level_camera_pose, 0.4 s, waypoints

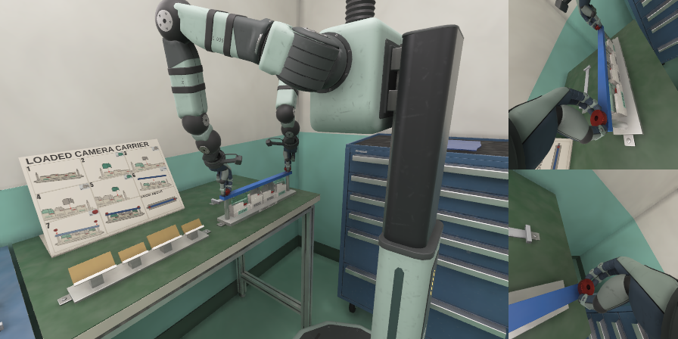R 134 274 1056, 0 100 0, 15 0 99, 23, tips 11 21 104, 20 57 106, 5 56 105, -9 36 47. L -104 276 792, 0 100 -1, -15 -1 -99, 23, tips 9 -22 104, 21 -56 105, 6 -58 105, -9 -36 47. Base. Camera 391, -1 25 97, 100 4 0
R534569514500600500515500599023t500500500i500500500m500500500r500500500 L474569448500600499485499401023t500500500i500500500m500500500r500500500 B500500500

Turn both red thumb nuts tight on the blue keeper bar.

R533569513500600500584500554009t506512497i499490497m500494498 L474569447501600499415500447009t503488497i499507498m499507498 B500500501
